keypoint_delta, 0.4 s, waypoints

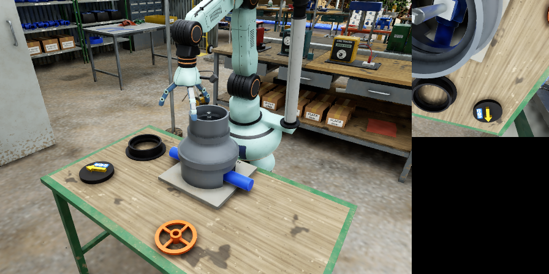R -61 397 912, -1 100 -2, -70 -2 -71, 142, tips 0 -98 137, 85 49 137, -85 49 137. Base. Camera 732, 0 49 87, 100 -1 0

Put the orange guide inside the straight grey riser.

R513493443467531423458447466t500519510i481489510m519489510 B500500500
